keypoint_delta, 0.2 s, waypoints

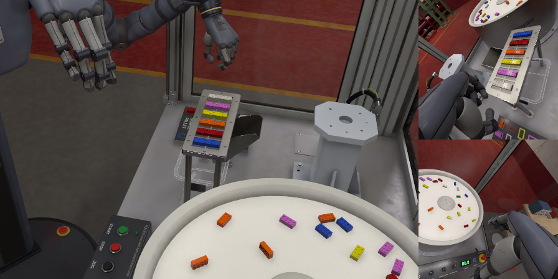R -153 339 588, 0 100 0, 68 0 -73, 96, tips 15 -12 123, 21 106 124, 4 106 125, -13 107 122, -28 104 102. L 58 687 1186, -4 100 -3, -63 0 78, 10, tips 17 -29 106, 17 -65 108, 6 -44 74, -10 -40 66, -22 -39 59. Base. Camera 1721, 4 62 78, 100 -6 0

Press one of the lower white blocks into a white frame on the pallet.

R500501499 L495496460511501503490497482t500501500i500499500m500500500r500500500l501500499 B500500500
